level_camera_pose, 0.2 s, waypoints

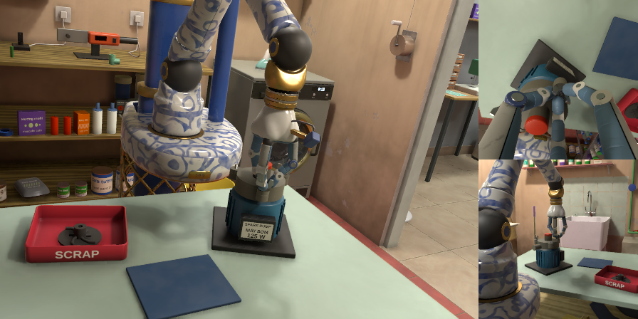R 100 335 788, -1 100 0, -99 -1 -16, 9, tips 0 -12 146, 16 7 146, -7 4 143. Base. Camera 486, 5 35 93, 99 -14 0
R525584447499600500401499484009t500500500i500500500m500500500 B500500500

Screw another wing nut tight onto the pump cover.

R525584446499600500407499462026t500490501i504504500m488507503
